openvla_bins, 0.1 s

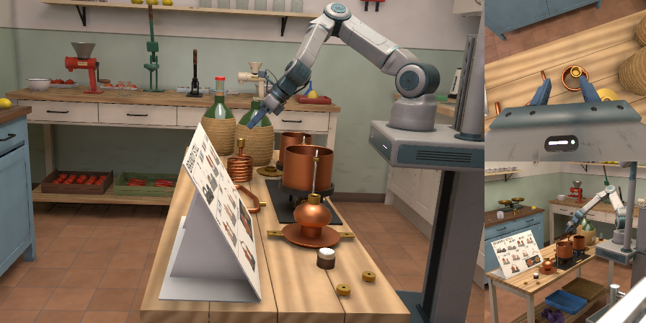R 35 -128 1551, -64 70 32, 21 -24 95, 54. Base. Camera 1231, 5 -97 -25

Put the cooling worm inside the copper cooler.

124 132 136 127 128 127 125 128 128 128
